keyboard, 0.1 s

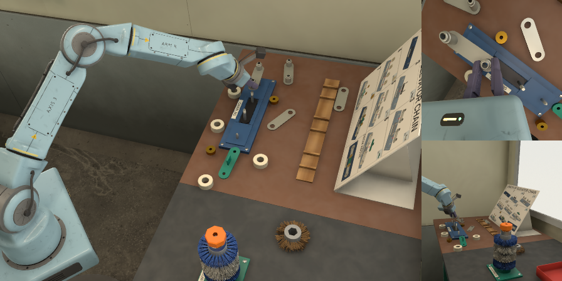R 25 970 1051, 55 78 28, 45 0 -90, 17. Base. Camera 1056, -8 75 66, 99 10 0

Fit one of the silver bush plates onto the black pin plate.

> a1 s1 x17
